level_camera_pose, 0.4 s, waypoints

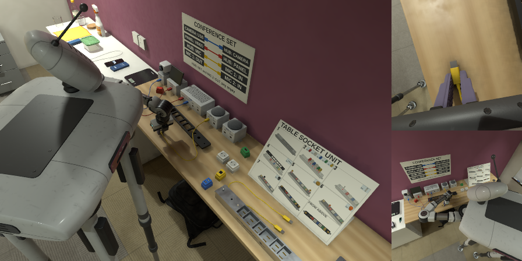R -190 990 1059, -18 94 29, 85 0 53, 14. Base. Camera 1007, 0 68 73, 100 0 0
R452747515482594529585500553014 B500500500

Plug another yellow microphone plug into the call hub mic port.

R461708514494594534599501515000
